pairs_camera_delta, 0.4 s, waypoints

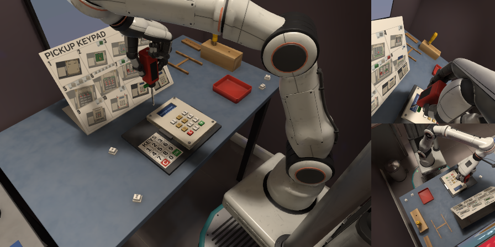R -112 -176 787, 0 70 72, 69 -52 50, 36, tips 22 38 176, 33 94 178, 9 95 178, -14 61 79, -31 59 72. Base. Camera 1542, 1 -69 -73

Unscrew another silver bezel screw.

position x=-15 y=+23 z=+2 rotation rx=-0.5 ry=-0.3 rz=+0.1 grip=-15 thumb thumb_x=+3 thumb_y=+37 thumb_z=-12 index index_x=-2 index_y=-20 index_z=-6 middle middle_x=-1 middle_y=-18 middle_z=-7 ring ring_x=+0 ring_y=+0 ring_z=+0 little little_x=+1 little_y=+0 little_z=+0 | base forward=+0 left=+0 turn_left=+0.0
